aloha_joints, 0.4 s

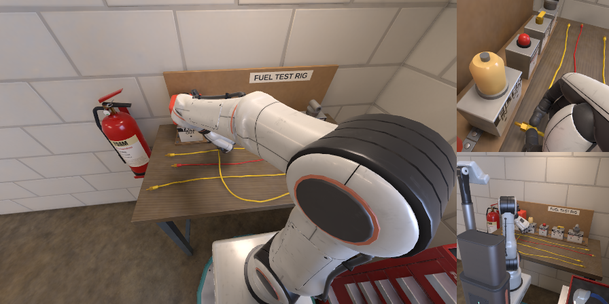R joints -29 -2 115 -59 80 122, 549 118 906, 40 18 -90, -2 -98 -20, 0, tips 24 51 156, 26 78 158, 9 64 90, -14 60 80, -32 60 73. Torso joints 341. Base. Camera 19 146 1408, 68 -9 -73, -14 -99 0
[-0.505, -0.032, 2.010, -1.022, 1.388, 2.128, 0.00, 0.024, 0.051, 0.156, 0.026, 0.078, 0.158, 0.009, 0.064, 0.090, -0.014, 0.060, 0.080, -0.032, 0.060, 0.073, 0.341, 0.000, 0.000, 0.000]

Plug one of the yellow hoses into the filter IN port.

[-0.456, 0.063, 1.864, -0.976, 1.504, 1.941, 0.00, 0.028, 0.072, 0.145, 0.030, 0.060, 0.146, 0.009, 0.064, 0.089, -0.014, 0.061, 0.079, -0.031, 0.060, 0.072, 0.341, 0.000, 0.000, 0.000]
